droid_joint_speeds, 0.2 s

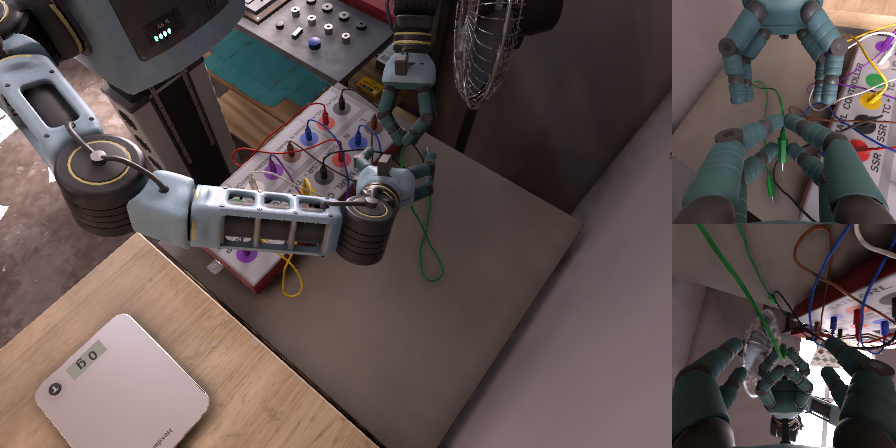R joints 85 16 -103 57 -23 65 -13, 516 68 143, -30 81 -50, -89 -42 -14, 85, tips 19 -51 131, 19 50 131, -19 50 131, -19 -50 131. L joints 83 66 -92 121 -96 41 -103, 490 120 147, 39 -56 -73, -90 -42 -15, 0, tips 19 6 130, 19 -7 130, -19 -14 132, -19 10 131. Torso joints 731. Base. Camera 745 -328 751, -34 35 -87, 77 64 -4

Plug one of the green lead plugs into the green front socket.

[0.00, 0.00, 0.00, 0.01, -0.01, -0.01, 0.00, 0.23, 0.000, 0.000, 0.000, 0.000, 0.000, 0.000, 0.000, 0.000, 0.000, 0.000, 0.000, 0.000, -0.01, 0.00, 0.00, 0.00, -0.03, -0.01, 0.03, 1.00, 0.000, 0.000, 0.000, 0.000, 0.000, 0.000, 0.000, 0.000, 0.000, 0.000, 0.000, 0.000, 0.000, 0.000, 0.000, 0.00]
